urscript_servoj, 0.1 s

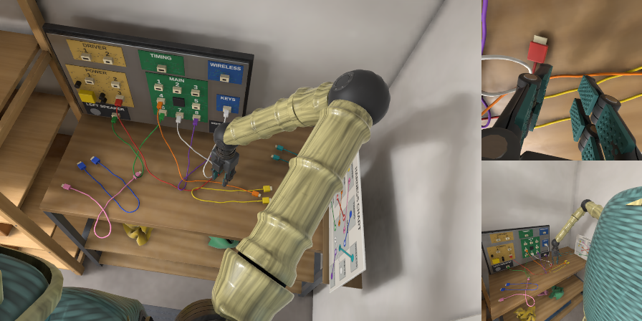R joints 114 44 22 108 -80 -37 95, 634 -366 821, -5 4 -100, -75 -66 1, 34. Torso joints 760. Camera 33 -214 1954, 49 -17 -85, -21 -98 8
servoj([1.9830, 0.7755, 0.3786, 1.8819, -1.4019, -0.6481, 1.6638])
rq_move(177)
set_torso([0.760])

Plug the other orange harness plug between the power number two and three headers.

servoj([1.9379, 0.7542, 0.3880, 1.8534, -1.4108, -0.6226, 1.6739])
